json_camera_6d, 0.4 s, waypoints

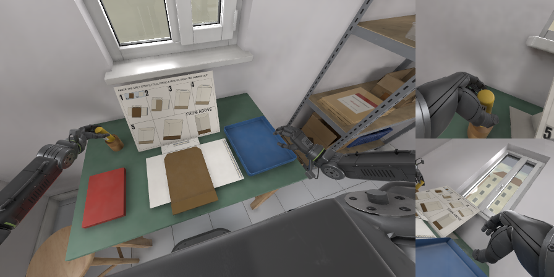R 284 0 613, -53 -10 84, -42 -83 -36, 39, tips 12 14 104, 18 65 105, 3 66 105, -10 66 102, -23 68 92. L -455 -31 656, 51 -18 84, 79 48 -38, 51, tips 12 -7 104, 18 -71 105, 3 -71 105, -11 -71 102, -24 -73 92. Base. Camera 633, 0 -60 -80
{"right": {"position": [0.284, 0.000, 0.613], "rotation": [-0.735, 0.545, -0.404, -0.419, -0.833, -0.362], "gripper": 0.039, "thumb": [0.012, 0.014, 0.104], "index": [0.018, 0.065, 0.105], "middle": [0.003, 0.066, 0.105], "ring": [-0.010, 0.066, 0.102], "little": [-0.023, 0.068, 0.092]}, "left": {"position": [-0.455, -0.031, 0.656], "rotation": [0.337, -0.860, -0.383, 0.793, 0.479, -0.378], "gripper": 0.051, "thumb": [0.012, -0.007, 0.104], "index": [0.018, -0.071, 0.105], "middle": [0.003, -0.071, 0.105], "ring": [-0.011, -0.071, 0.102], "little": [-0.024, -0.073, 0.092]}, "base": [0.000, 0.000, 0.000]}

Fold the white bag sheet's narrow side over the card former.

{"right": {"position": [0.284, 0.001, 0.612], "rotation": [-0.735, 0.545, -0.404, -0.419, -0.833, -0.362], "gripper": 0.040, "thumb": [0.012, 0.013, 0.105], "index": [0.018, 0.066, 0.105], "middle": [0.003, 0.066, 0.105], "ring": [-0.010, 0.066, 0.102], "little": [-0.023, 0.068, 0.092]}, "left": {"position": [-0.460, -0.009, 0.602], "rotation": [0.555, -0.710, -0.434, 0.670, 0.690, -0.274], "gripper": 0.048, "thumb": [0.012, -0.010, 0.104], "index": [0.018, -0.068, 0.105], "middle": [0.003, -0.068, 0.105], "ring": [-0.011, -0.068, 0.102], "little": [-0.023, -0.071, 0.092]}, "base": [0.000, 0.000, 0.000]}
